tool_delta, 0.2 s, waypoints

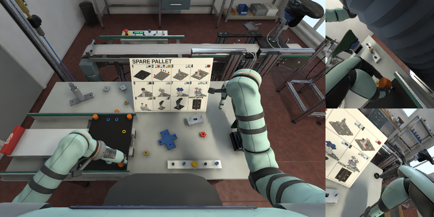R 251 477 383, 0 100 0, 34 0 94, 81, tips 13 -10 103, 18 89 104, 3 90 105. L -171 607 150, 0 100 -1, -100 0 -1, 9, tips 13 -24 104, 13 -54 105, 6 -37 53. Base. Head 0 54. Camera 717, 0 82 57, 100 0 0

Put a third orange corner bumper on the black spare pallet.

R500500500500500499500 L498500520500500498491t501489497i501511497m500500501 B500500500
